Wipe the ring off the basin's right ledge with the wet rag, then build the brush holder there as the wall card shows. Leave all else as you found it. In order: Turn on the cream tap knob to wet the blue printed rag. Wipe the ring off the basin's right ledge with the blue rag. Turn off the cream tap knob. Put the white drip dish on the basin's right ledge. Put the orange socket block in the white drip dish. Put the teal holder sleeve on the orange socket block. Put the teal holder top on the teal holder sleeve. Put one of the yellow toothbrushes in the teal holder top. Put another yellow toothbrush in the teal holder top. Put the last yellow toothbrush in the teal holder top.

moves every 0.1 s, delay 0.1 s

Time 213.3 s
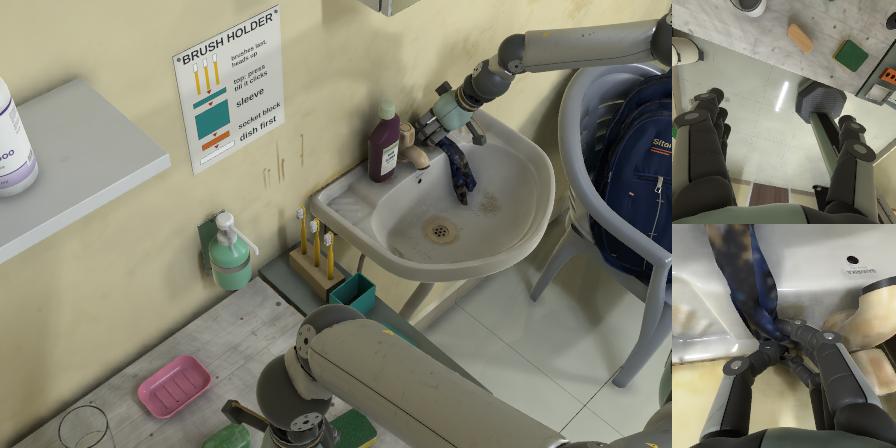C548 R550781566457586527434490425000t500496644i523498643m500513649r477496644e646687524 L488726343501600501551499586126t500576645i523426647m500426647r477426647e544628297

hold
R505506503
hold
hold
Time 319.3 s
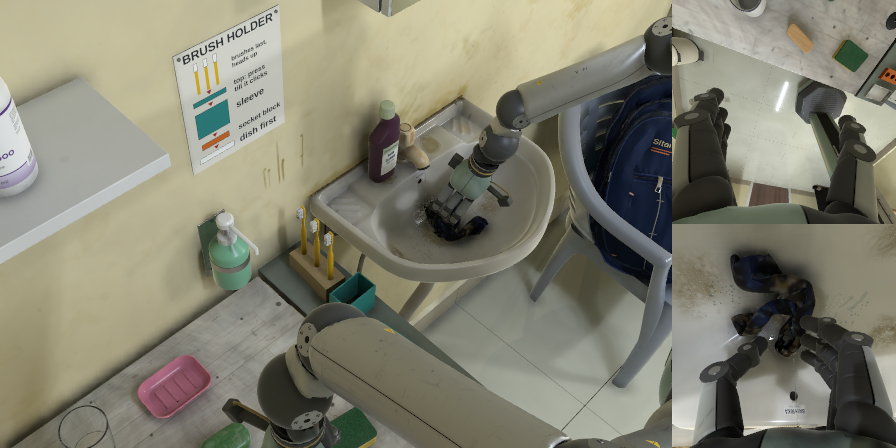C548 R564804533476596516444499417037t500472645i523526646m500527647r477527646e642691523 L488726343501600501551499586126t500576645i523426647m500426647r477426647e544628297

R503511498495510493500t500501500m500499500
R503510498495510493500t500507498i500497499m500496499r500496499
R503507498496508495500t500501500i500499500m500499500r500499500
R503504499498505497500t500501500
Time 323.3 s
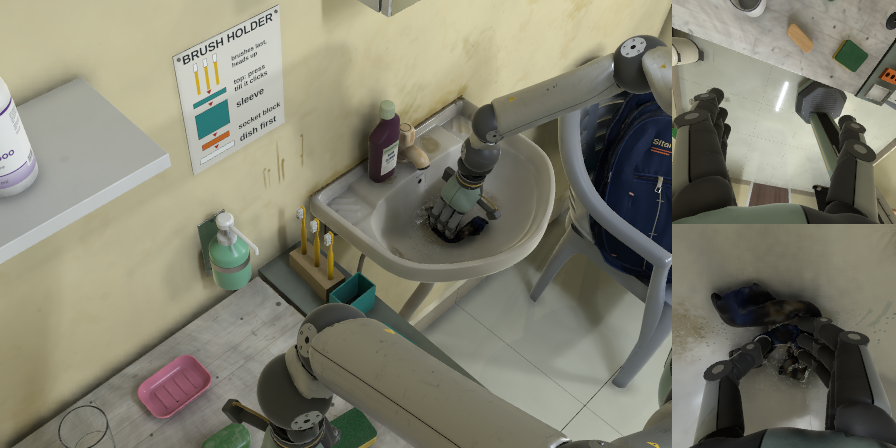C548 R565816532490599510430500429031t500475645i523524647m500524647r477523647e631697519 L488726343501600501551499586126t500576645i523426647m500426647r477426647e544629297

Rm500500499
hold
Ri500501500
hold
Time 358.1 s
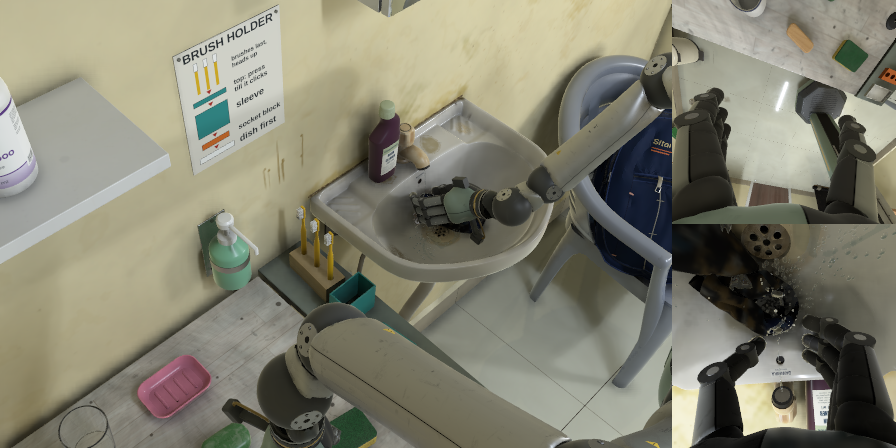C548 R550801535440554559430500429042t500469645i523529647m500529647r477529647e647707521 L488726343501600501551499586126t500576645i523426647m500426647r477426647e544628298

R511489491500499500500
R513484491499497498500
R512477499498493496500
R509471506497488494500
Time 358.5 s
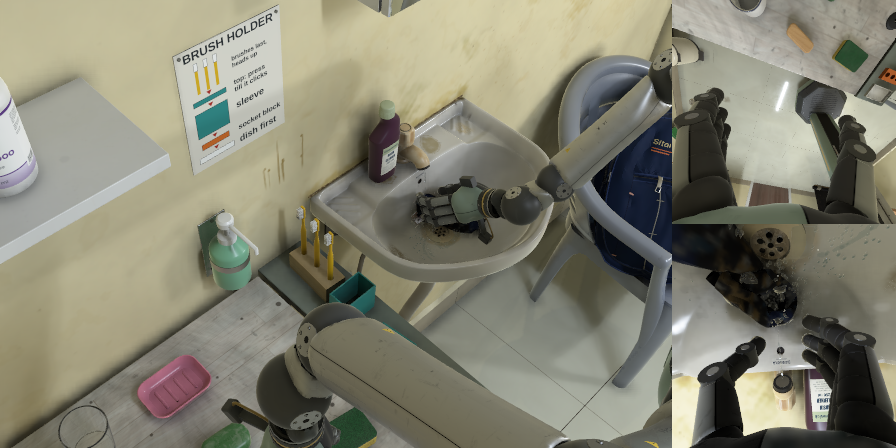C548 R554797532440556558431501428042t500469645i523529647m500529647r477529647e652705522 L488726343501600501551499586126t500576645i523426647m500426647r477426647e544628298

R507470511496485493500
R506470513495484494500e529474503
R504471514496483496500e525477501
R503473515497482499500
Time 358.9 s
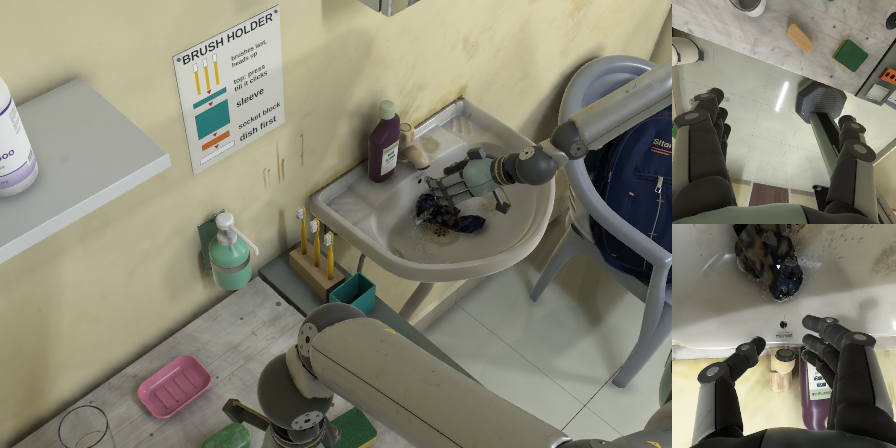C548 R557785535435564541447502415042t500469645i523529647m500529647r477529647e666694525 L488726343501600501551499586126t500576645i523426647m500426647r477426647e544629298

R501476516498482503500
R499479517499483507500
R497482516500484510500
R496485515502486512500
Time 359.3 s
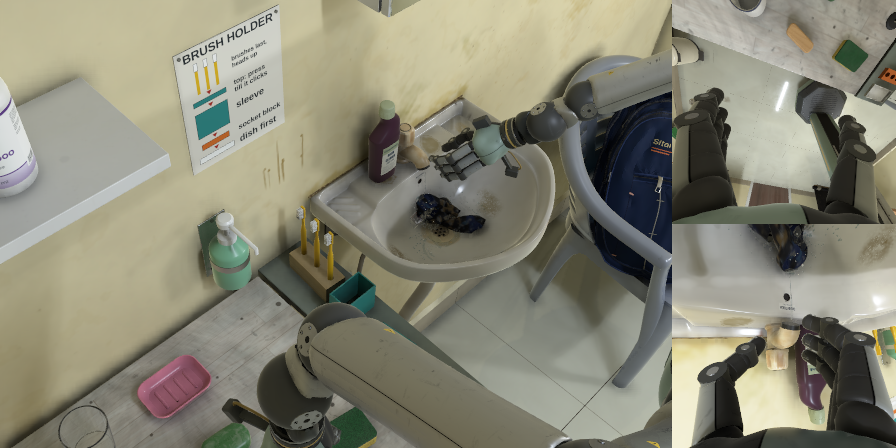C548 R557775542425562521471498404042t500469645i523529647m500529647r477529647e676689524 L488726343501600501551499586126t500576645i523426647m500426647r477426647e544629298

R495488515503487514500
R495490515503489515500
R495491513503490515500
R495492511503492514500
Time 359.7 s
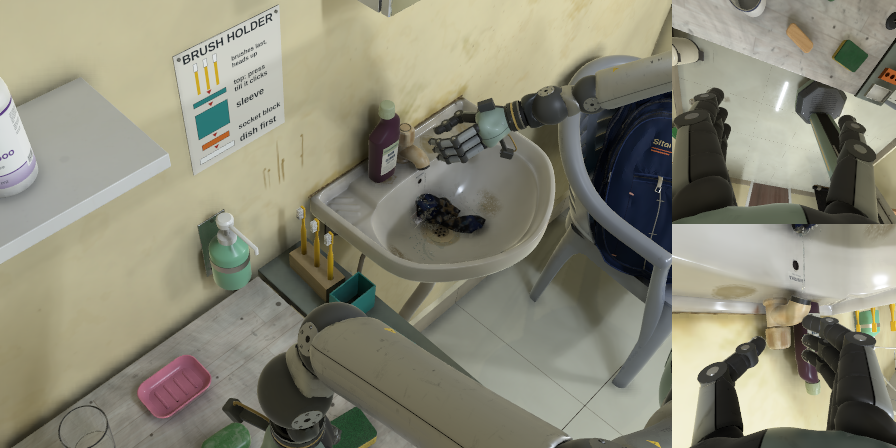C548 R554769549411546507491497400042t500469645i523529647m500529647r477529647e677691523 L488726343501600501551499586126t500576645i523426647m500426647r477426647e544629298

R497495507502495510500
R499497503501497506500
R500497501
hold
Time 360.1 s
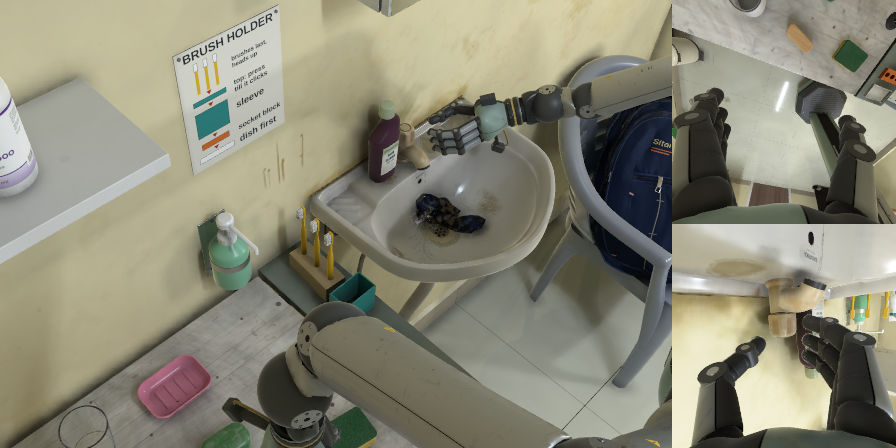C548 R552767552405532499501500400042t500469645i523529647m500529647r477529647e674695524 L488726343501600501551499586126t500576645i523426647m500426647r477426647e544629298

R501499499500500501500
hold
hold
hold
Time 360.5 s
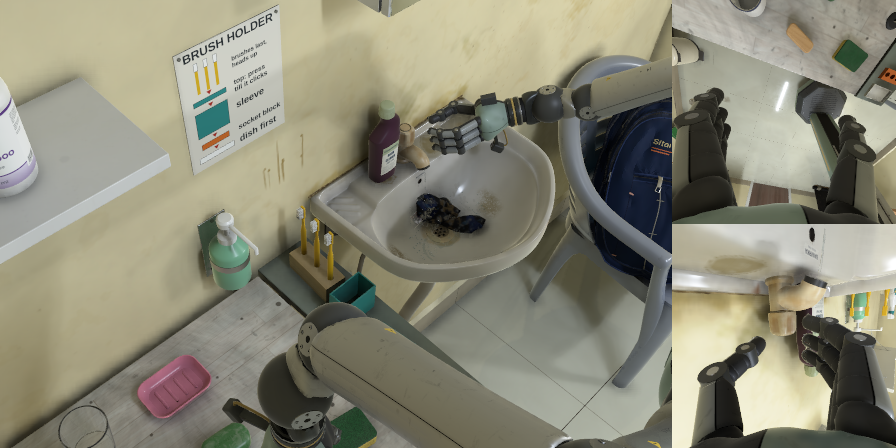C548 R552766553405530499501500400042t500469645i523529647m500529647r477529647e673695524 L488726343501600501551499586126t500576645i523426647m500426647r477426647e544629298

hold
hold
hold
hold
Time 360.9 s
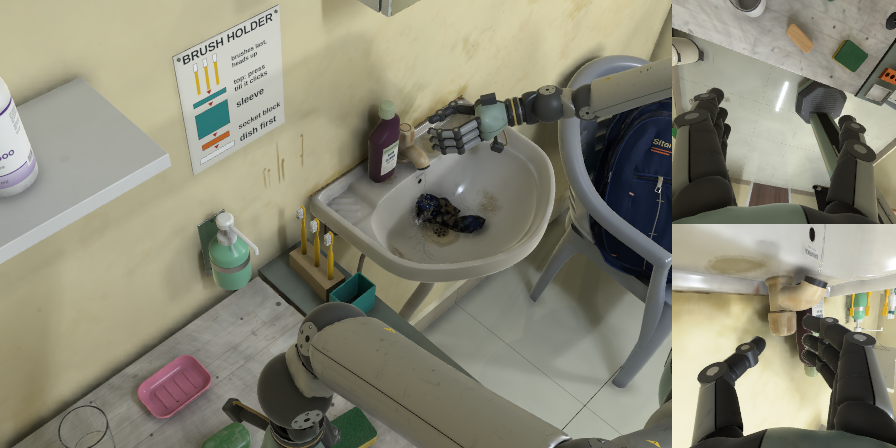C548 R552767552405530499501500400042t500469645i523529647m500529647r477529647e673695524 L488726343501600501551499586126t500576645i523426647m500426647r477426647e544629298

hold
hold
hold
hold
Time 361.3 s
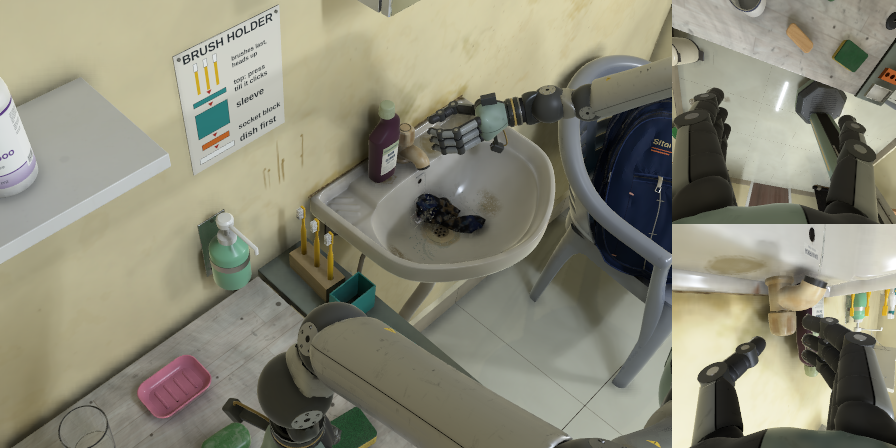C548 R552767552405530499501500400042t500469645i523529647m500529647r477529647e673695524 L488726343501600501551499586126t500576645i523426647m500426647r477426647e544629298

hold
hold
hold
hold
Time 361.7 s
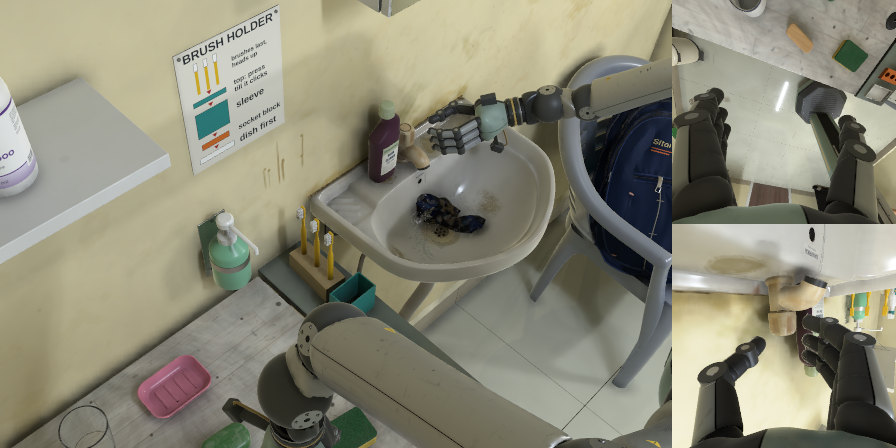C548 R552767552405530499501500400042t500469645i523529647m500529647r477529647e673695524 L488726343501600501551499586126t500576645i523426647m500426647r477426647e544629298

hold
hold
hold
hold
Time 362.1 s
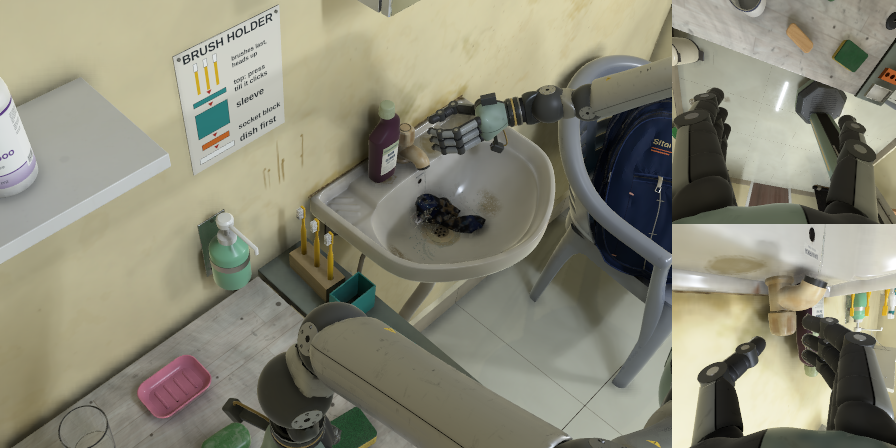C548 R552767553405530499501500400042t500469645i523529647m500529647r477529647e673695524 L488726343501600501551499586126t500576645i523426647m500426647r477426647e544629298

hold
hold
hold
hold
